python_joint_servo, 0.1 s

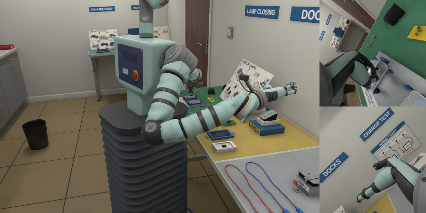R joints -44 23 60 131 124 -35 47, 229 -513 362, 86 51 5, 51 -86 5, 81, tips 13 -10 103, 18 89 104, 3 90 105. L joints 65 44 -87 79 77 -99 145, 518 284 25, -14 5 -99, -55 -84 3, 0, tips 14 -34 90, 16 -44 91, 6 -37 53. Torso joints 309. Base. Camera -589 -999 652, 51 77 -38, 83 -56 -4
right.servo_j([-0.760, 0.402, 1.041, 2.284, 2.159, -0.607, 0.821])
right.gripper.move(0.081)
right.move_thumb(0.013, -0.010, 0.103)
right.move_index(0.018, 0.089, 0.104)
right.move_middle(0.003, 0.090, 0.105)
left.servo_j([1.142, 0.774, -1.519, 1.377, 1.350, -1.735, 2.537])
left.gripper.move(0.000)
left.move_thumb(0.014, -0.034, 0.090)
left.move_index(0.016, -0.044, 0.091)
left.move_middle(0.006, -0.037, 0.053)
torso.move(0.309)
base.move(0.000, 0.000, 0.000)

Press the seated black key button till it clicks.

left.servo_j([1.151, 0.726, -1.520, 1.311, 1.432, -1.824, 2.636])
left.move_thumb(0.016, -0.037, 0.088)
left.move_index(0.017, -0.040, 0.089)
